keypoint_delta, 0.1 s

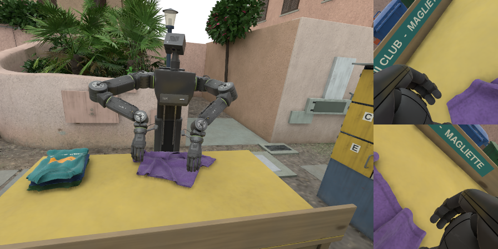R -193 468 810, 0 100 -1, 10 -1 -100, 36, tips 13 15 104, 18 64 105, 4 64 105, -11 64 102, -23 65 92. L 52 466 749, 0 100 0, 18 0 98, 35, tips 13 -15 104, 18 -63 105, 4 -63 105, -11 -63 102, -23 -65 91. Base. Camera 1329, 2 32 95, 100 -7 0

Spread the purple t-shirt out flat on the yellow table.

R498519494502501493498500502t500500500i500499500r500500500l501500500 L500520488502501501495499493t500500500i500500500m500500500l500501501 B500500500
